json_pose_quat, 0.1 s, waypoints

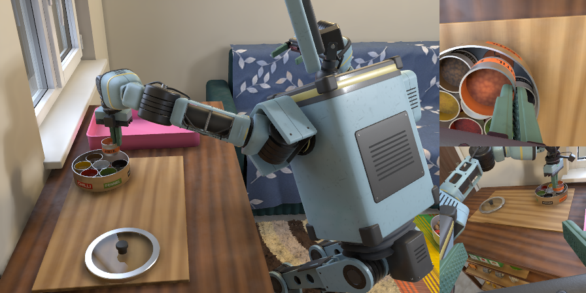R 365 -60 1196, 1 95 -30, 100 -3 -6, 110. L 585 501 942, 0 -1 -100, -74 -68 0, 4. Base. Camera -639 995 1625, 70 -53 -48, -60 -80 1
{"right": {"position": [0.365, -0.060, 1.196], "rotation": [0.428, -0.590, -0.551, -0.407], "gripper": 0.110}, "left": {"position": [0.585, 0.501, 0.942], "rotation": [0.003, 0.916, -0.402, 0.002], "gripper": 0.004}, "base": [0.000, 0.000, 0.000]}

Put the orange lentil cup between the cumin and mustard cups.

{"right": {"position": [0.365, -0.061, 1.196], "rotation": [0.428, -0.590, -0.550, -0.408]}, "left": {"position": [0.585, 0.501, 0.927], "rotation": [0.003, 0.916, -0.401, 0.001], "gripper": 0.000}}
